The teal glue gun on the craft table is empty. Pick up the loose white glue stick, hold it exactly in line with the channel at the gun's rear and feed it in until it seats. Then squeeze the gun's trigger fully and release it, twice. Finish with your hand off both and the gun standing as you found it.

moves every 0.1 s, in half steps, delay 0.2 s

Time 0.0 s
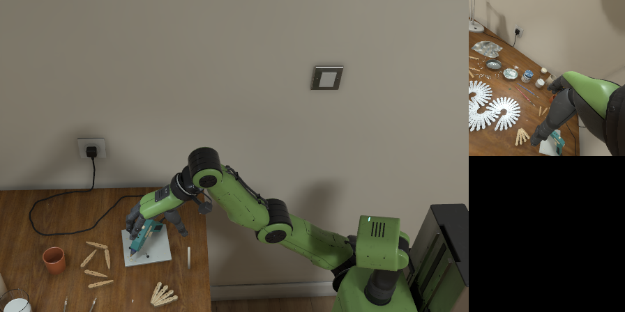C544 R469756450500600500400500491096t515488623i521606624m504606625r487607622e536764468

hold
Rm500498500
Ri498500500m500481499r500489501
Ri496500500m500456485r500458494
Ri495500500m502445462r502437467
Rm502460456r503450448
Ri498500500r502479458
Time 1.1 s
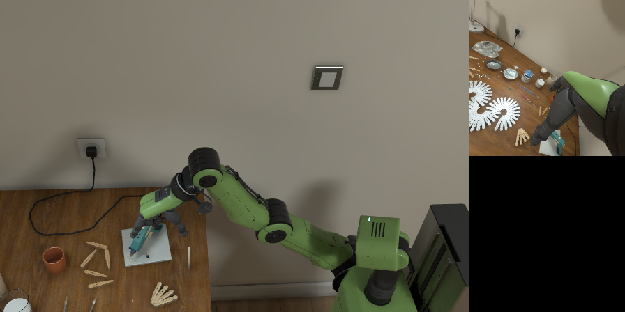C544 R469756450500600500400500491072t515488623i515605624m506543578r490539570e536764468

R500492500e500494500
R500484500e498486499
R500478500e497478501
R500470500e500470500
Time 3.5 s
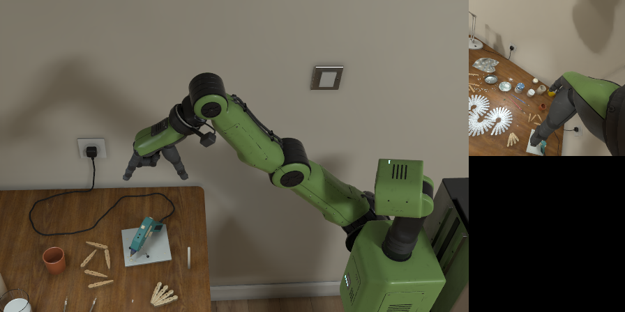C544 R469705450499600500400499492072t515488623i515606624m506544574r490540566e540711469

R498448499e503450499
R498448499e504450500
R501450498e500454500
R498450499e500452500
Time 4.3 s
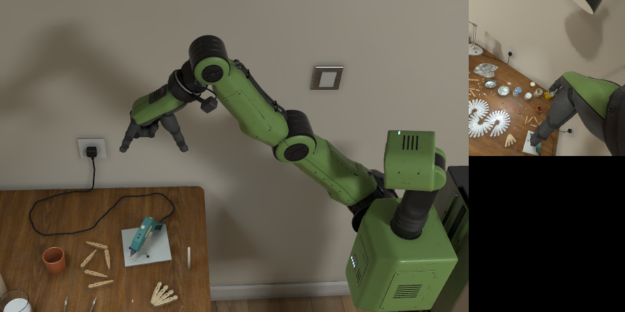C544 R469686450500600500400500492072t515488623i515606624m506544574r490540566e539692469

R498450499e502452501
R498450499e500452500
R498452499e497456501
R500458500e488466500
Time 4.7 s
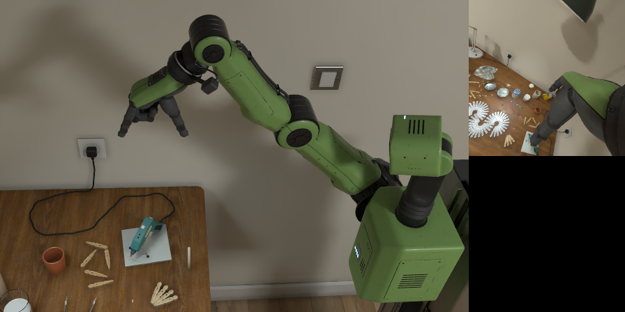C544 R469676450499600500400499492072t515488623i515606624m506544574r490540566e539682469

R500464500e476480497
R498472499e482484499
R498480499e494484499
R500486500e500486500
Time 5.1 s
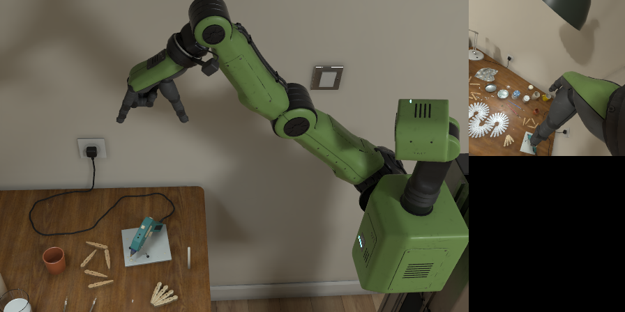C544 R469668450500600500400500491072t515488623i515606624m506544574r490540566e536676468

Re500494500
hold
hold
R484518504502494501500t500505501i500496501
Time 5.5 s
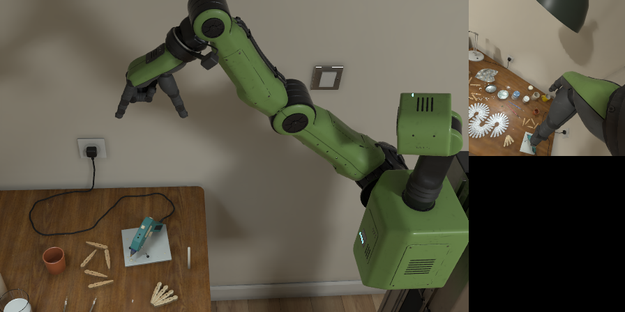C544 R469667449500600500400500491072t515488623i515606624m506544574r490540566e536675468

R465540507504490505500t500512501i500489501
R445568511506484506500t500512501i500488501
R436586513509480508500t500513500i500487500
R441598517510480511500t500512500i500487500
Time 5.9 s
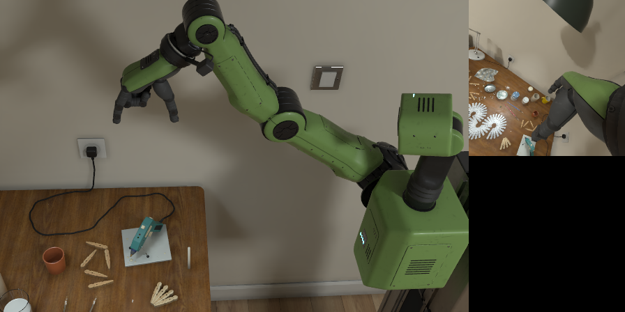C544 R463674451497600502401498485056t515498624i515595625m506544574r490540566e528684469

R451600520510480511500t500513500i500487500
R462604522512482512500t500513500i500487500
R471608522512482514500t500511500i500488500
R483612525512482514500t500509500i500490500
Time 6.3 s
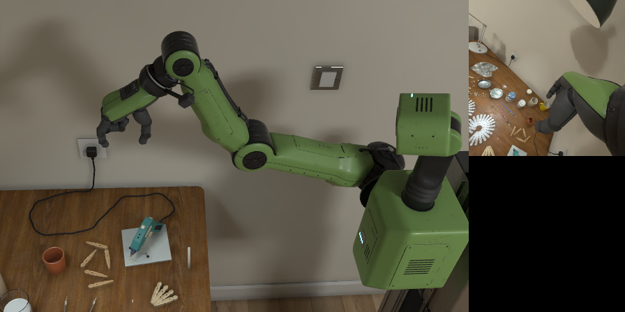C544 R452694455489599509405492470033t515513624i515579625m506544574r490540566e517709470

R494610526513482513500t500508500i500496500
R505610526516484512500t500502500i500497500
R513610526516484512500t500503500i499498500
R521610527516486512500t500503499i500495499
